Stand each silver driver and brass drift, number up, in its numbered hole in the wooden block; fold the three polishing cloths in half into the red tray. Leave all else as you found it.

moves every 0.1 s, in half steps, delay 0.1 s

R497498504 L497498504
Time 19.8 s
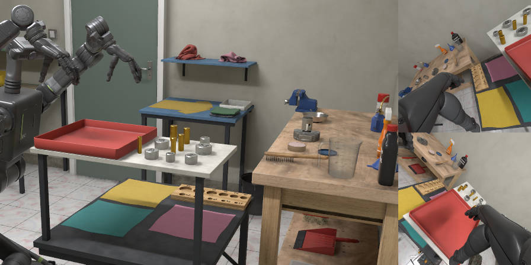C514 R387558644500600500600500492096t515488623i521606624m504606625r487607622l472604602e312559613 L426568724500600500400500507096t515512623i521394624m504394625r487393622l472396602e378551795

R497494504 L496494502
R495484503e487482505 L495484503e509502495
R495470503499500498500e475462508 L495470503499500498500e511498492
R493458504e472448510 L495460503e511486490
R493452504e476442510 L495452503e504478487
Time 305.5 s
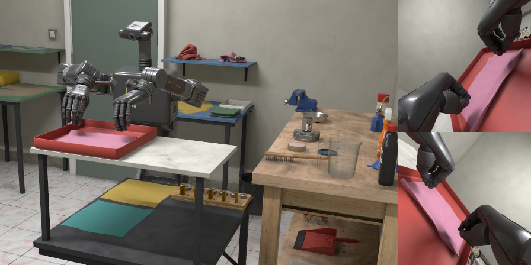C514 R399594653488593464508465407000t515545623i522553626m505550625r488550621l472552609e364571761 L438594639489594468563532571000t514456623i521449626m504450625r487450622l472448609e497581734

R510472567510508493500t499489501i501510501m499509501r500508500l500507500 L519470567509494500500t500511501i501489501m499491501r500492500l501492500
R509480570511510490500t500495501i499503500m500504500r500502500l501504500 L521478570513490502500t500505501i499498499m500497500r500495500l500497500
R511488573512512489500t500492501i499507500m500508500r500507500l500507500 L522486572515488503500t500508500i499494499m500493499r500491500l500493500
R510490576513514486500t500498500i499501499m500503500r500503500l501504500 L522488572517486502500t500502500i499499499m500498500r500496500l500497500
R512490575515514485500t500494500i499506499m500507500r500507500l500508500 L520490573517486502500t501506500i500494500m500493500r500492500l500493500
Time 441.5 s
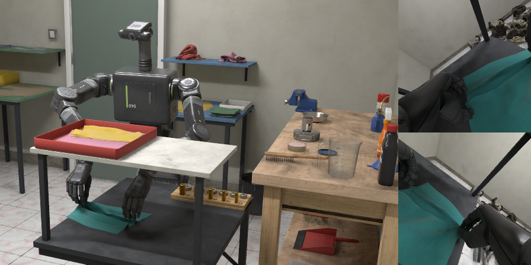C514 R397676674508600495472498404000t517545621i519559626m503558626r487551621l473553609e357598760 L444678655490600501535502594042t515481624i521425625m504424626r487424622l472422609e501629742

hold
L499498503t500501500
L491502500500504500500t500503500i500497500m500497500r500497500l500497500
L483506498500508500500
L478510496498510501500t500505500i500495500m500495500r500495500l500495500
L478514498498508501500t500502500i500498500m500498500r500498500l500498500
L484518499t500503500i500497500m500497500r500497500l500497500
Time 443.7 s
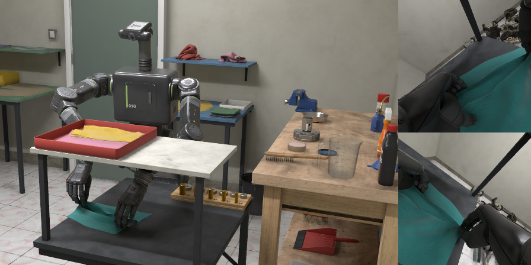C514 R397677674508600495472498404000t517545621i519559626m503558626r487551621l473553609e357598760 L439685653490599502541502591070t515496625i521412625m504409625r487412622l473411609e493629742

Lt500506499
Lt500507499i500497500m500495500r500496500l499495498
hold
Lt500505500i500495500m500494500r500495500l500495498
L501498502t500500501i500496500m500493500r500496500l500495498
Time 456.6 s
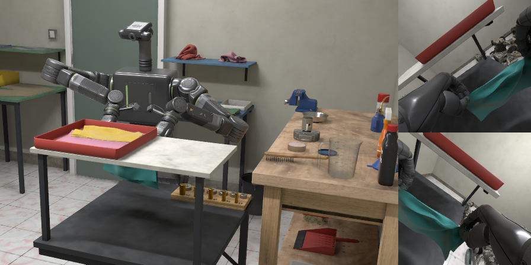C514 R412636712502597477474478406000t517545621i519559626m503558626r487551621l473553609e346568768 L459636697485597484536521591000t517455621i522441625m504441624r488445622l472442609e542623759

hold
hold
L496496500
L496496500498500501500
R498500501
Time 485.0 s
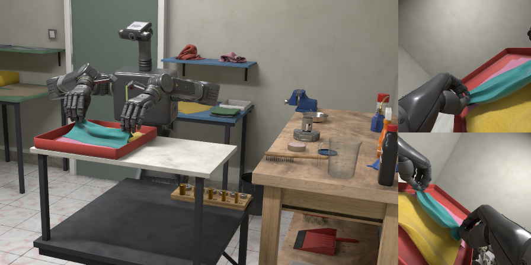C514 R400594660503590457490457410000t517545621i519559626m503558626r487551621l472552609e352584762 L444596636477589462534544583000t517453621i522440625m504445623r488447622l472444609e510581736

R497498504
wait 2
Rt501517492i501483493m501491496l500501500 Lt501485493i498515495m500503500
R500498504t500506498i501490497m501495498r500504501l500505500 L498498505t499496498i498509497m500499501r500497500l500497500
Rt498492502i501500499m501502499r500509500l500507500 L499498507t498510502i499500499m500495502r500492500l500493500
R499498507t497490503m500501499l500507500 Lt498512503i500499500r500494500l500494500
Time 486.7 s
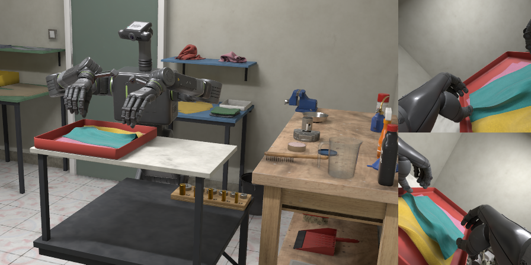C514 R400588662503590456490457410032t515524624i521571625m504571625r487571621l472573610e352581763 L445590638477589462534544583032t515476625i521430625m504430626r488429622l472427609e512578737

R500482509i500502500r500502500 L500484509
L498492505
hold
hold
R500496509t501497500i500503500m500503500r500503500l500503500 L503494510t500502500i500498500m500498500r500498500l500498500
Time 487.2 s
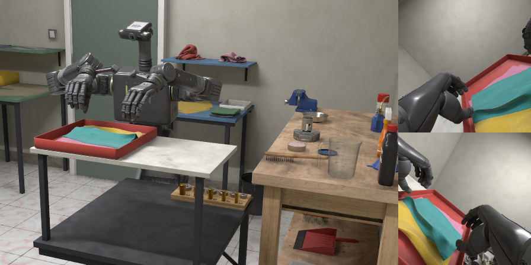C514 R401585663503590457490457410038t514521624i521573625m504573625r487574621l472576610e352579763 L445586639477589462534544583038t515479624i521427625m504427626r488426622l472424609e512577737

R502492517t501491500i500509500m500509500r500508500l500507500 L506490520t500508500i500493500m500493500r500493500l500493500
R505486527t500486500i500514500m500514500r500514500l500513499 L511484530t500513500i500488500m500487500r500487500l500487500e524492508
R506484533t500488500l501509500 L515482537t500513500i500488500m500488500r500488500l501490500e531486511
R505482540 L519478544i500492500
R505478545 L521476550t501500500i500501500m500501500r500501500l500500499
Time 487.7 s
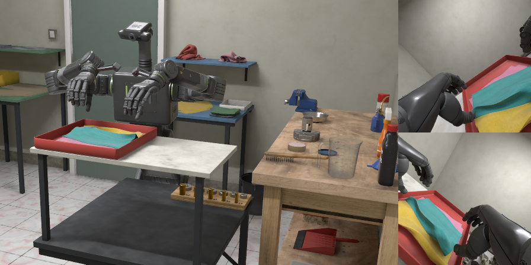C514 R402583668503590457490457410062t515509624i521586625m504586625r487586622l472588609e350578764 L448584644477589461534544583060t515490625i521416626m504415626r488415622l472412609e518575739

R507482548l500502499 L522478554t501502500i500498500m500498500r500498500l500498499
R510482549t500499500i500502500m500501500r500501500 L522480554t500503500i500497500m500497500r500497500l499496499
R510484549t500496500i500504500m500504500r500504500l499505498 L522482556t500506500i500494500m500494500r500494500l500496499
R508486550t500498500i500502500m500502500r500502500l499504499 L524486555t500503500i500498500m500498500r500498500l500499500
R506490551t500494500i500506500m500506500r500506500l499509497 L524490555t500506500i500494500m500494500r500494500l500495498
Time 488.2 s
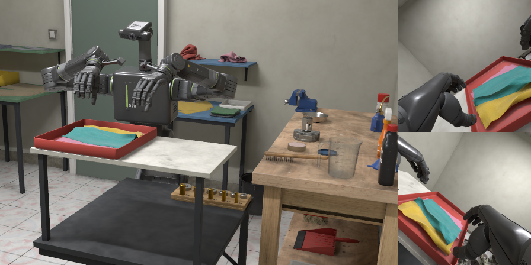C514 R404579680503590456490457410069t515505624i521589625m504589625r487589622l473588610e345576767 L454579658477589461533545583071t515496625i521410626m504410626r487410622l472408608e530574745

R507492553t500498500i500502500m500502500r500502500l499505498e486502507 L522492556t500503500i500497500m500497500r500497500l500497499
R507494553t500493500i500506500m500507500r500507500l500507497 L523492558t500507500i500492500m500492500r500492499l500494497e540496529
R508494550t500498500i500501500m500502500r500502500l500502499 L523492558t500503500i500497500m500496500r500497499l500497499
R508492550t500493500i500507500m500507500r500507500l500507497 L523492558t500508499i500495500m500492499r500492500l500494497
R506494551t500498500i500502500m500502500r500502500l500503499 L522492556t500504500i500497500m500497500r500496500l499495498
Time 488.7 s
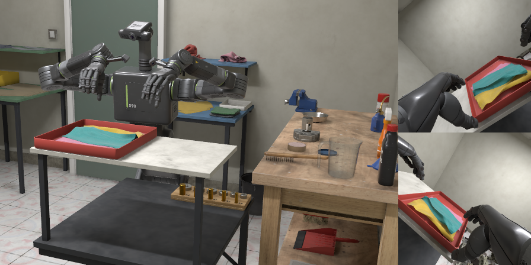C514 R406577692503590456490457410083t515498624i521595625m504596625r487596622l473596607e341575769 L460577672477589461533545583086t515504625i521402626m504403626r487402621l473404606e541574752

R506494546t500493499i500506500m500507500r500507500l499507497 L521492548t500507499i500494499m500493500r500494500l500494497
R505494540t500498500i500502500m500503500r500502500l499503499 L518492543t500501500i500497500m500498500r500499500l500498499
R504496529t500493499i500506499m500507500r500507500l500505497 L513494534t500503499i500496499m500496500r500496500l500497498
R502498521l500504498 L508496523r500497500
R499498512 L502498512
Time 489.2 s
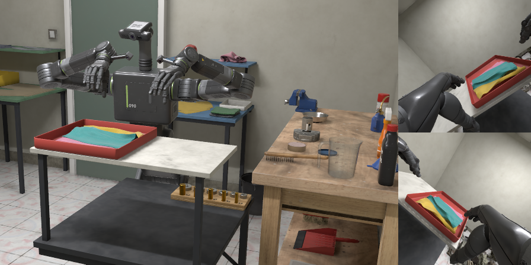C514 R408576703503590456490457410096t515491624i521602625m504603625r487603622l472601604e339573771 L466576684477589461533545583096t515510624i521397625m504396626r487396622l472397603e548576759

hold
Lt500501500
hold
hold
hold
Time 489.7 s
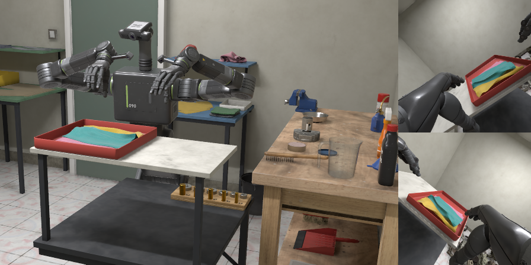C514 R408576704503590457490457410096t515487623i522605624m504606625r487607622l472605602e339573771 L466576685477589462534544583096t515513623i521395624m503394626r487393622l473399604e549576759

hold
hold
hold
hold
hold
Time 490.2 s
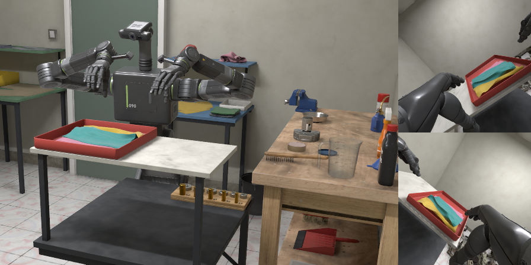C514 R408576704503590457490457410096t515487623i522605624m504606625r487607622l472605602e339573771 L466576685477589462534544583096t515512623i521395624m503394626r487393622l473399604e549576759

hold
hold
hold
hold
hold
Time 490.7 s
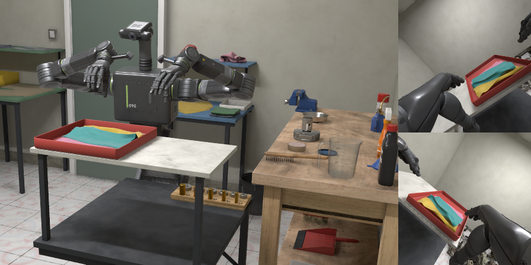C514 R408576704503590457490457410096t515487623i522605624m504606625r487607622l472605602e339573771 L466576685477589462534544583096t515512623i521395624m503394626r487393622l473399604e549576759

done
